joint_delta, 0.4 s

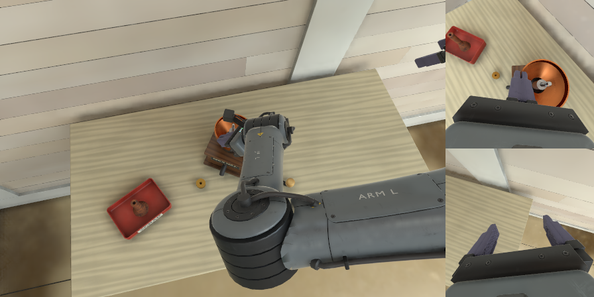R joints -33 -1 -1 138 10 -76 165, 339 -255 265, 49 -2 -87, 8 -100 6, 94. L joints 57 64 -102 106 -24 -57 -52, 468 398 186, 53 32 -78, 40 -91 -10, 2. Torso joints 642. Base. Camera 165 598 955, 34 -22 -92, -55 -84 0

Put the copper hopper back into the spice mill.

R500501500500500500500500 L493512471493595530459498 B500500500
